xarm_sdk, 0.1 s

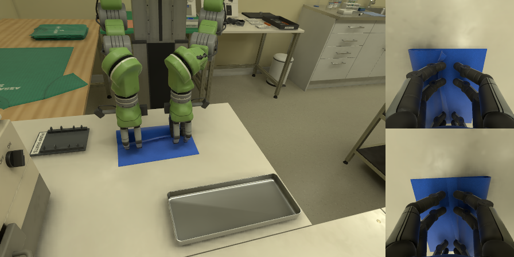R 500 -168 21, 0 0 -100, -100 -2 0, 13, tips 18 -15 146, 18 15 146, -18 15 146, -18 -15 146. L 497 -17 21, 0 0 -100, 100 1 0, 13, tips 18 14 147, 18 -15 146, -18 -15 146, -18 15 146. Base. Camera 1051 -143 516, -74 23 -63, 24 97 7
right.set_servo_cartesian([499.8, -168.4, 21.4, 179.8, 0.2, -88.9])
right.set_gripper_position(90)
right.move_thumb(18.4, -14.7, 146.3)
right.move_index(18.4, 14.7, 146.0)
right.move_middle(-18.4, 14.8, 146.2)
right.move_ring(-18.4, -15.0, 146.4)
left.set_servo_cartesian([497.2, -16.9, 20.8, -179.8, 0.0, 90.7])
left.set_gripper_position(90)
left.move_thumb(18.4, 14.4, 146.6)
left.move_index(18.4, -15.0, 146.5)
left.move_middle(-18.4, -14.6, 146.2)
left.move_ring(-18.4, 14.7, 146.3)
base.move(0.0, 0.0, 0.0)

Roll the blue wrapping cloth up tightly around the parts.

right.set_servo_cartesian([503.1, -168.4, 39.6, 180.0, 0.2, -89.0])
right.set_gripper_position(93)
right.move_thumb(18.4, -14.6, 146.2)
right.move_index(18.4, 15.6, 146.4)
right.move_middle(-18.4, 14.5, 146.1)
right.move_ring(-18.4, -15.0, 146.3)
left.set_servo_cartesian([500.5, -17.1, 39.1, -179.9, 0.0, 90.7])
left.set_gripper_position(86)
left.move_thumb(18.4, 14.2, 146.7)
left.move_index(18.4, -14.6, 146.4)
left.move_middle(-18.4, -15.4, 146.4)
left.move_ring(-18.4, 14.8, 146.6)
